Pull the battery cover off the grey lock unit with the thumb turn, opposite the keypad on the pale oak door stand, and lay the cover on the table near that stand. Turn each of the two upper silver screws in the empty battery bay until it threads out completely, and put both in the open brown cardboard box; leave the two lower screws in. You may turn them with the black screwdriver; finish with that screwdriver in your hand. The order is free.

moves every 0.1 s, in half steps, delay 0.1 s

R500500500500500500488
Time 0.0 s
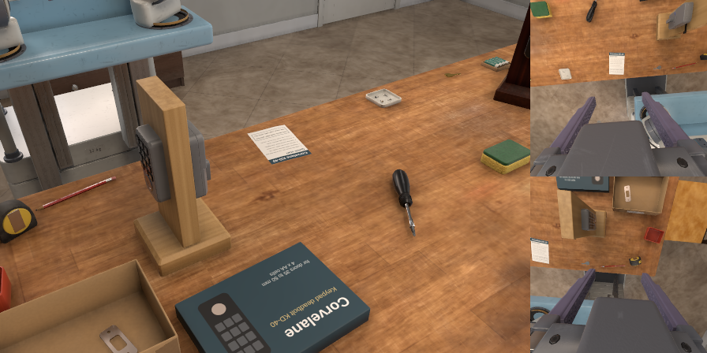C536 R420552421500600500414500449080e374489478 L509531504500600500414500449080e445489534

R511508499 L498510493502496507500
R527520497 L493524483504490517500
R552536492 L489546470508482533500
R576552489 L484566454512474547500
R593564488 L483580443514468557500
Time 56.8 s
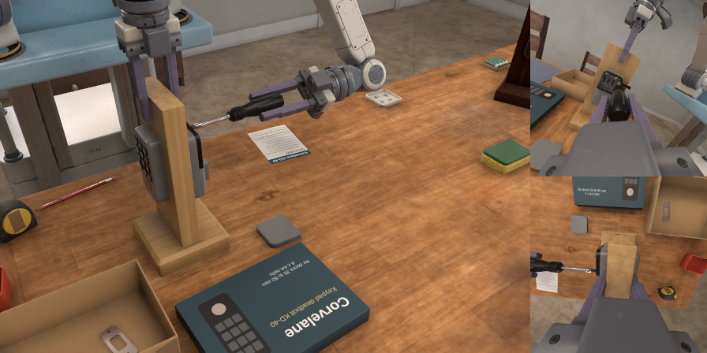C536 R464595419500600500415500448035e408505458 L500607446414500449451468581033e517547498

L494500498399500439500
L491500495448500468500
L492500493515500510500
L494500495573500544500
L495500493614500570500
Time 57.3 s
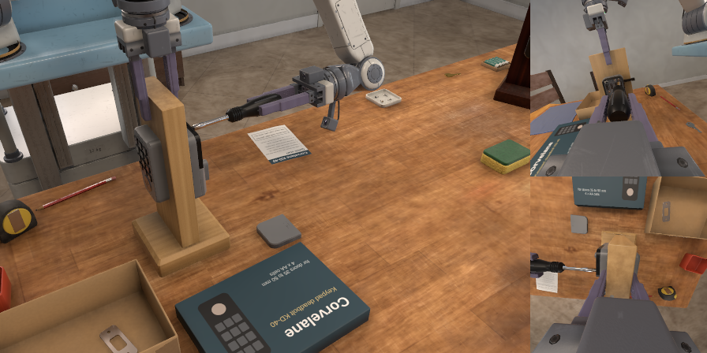C536 R464595419500600500415500448035e408505458 L500607446414500449449500586033e517546498

L495500493633500581500
L495500493641500585500
L495500493644500588500
L495500493644502588500
L495502493644500590500
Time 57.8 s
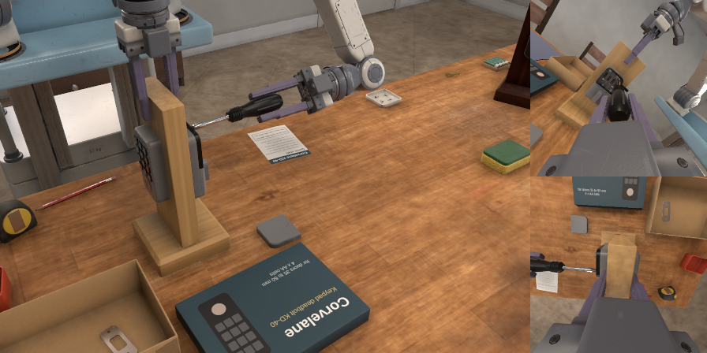C536 R464595419500600500415500448035e408505458 L500607445414501448473413542033e517546497

L494502495644500590500
L494502495644500590500
L494502495644500590500
L494502495644500590500
L493502496644498590500
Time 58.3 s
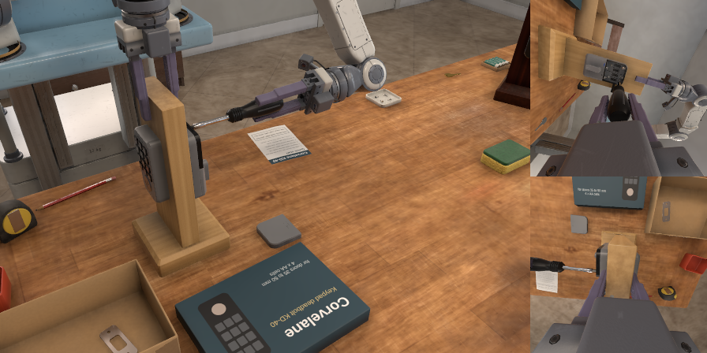C536 R464595419500600500415500448035e408505458 L500608445414502449527417451033e517547497

L493500496644498590500
L493500496644496590500
L493500496644496590500
L494500495645496589500
L494500495645496589500
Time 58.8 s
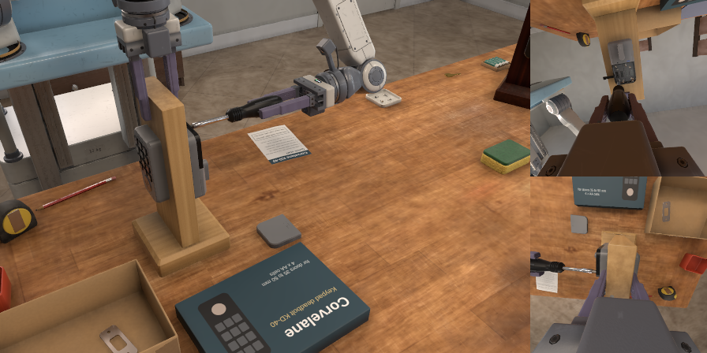C536 R464595419500600500415500448035e408505458 L500608446413501450549514414033e517547497

L494500495645496589500
L494500495645494586500
L494500495645496586500
L494498495646496584500
L494500495648496586500
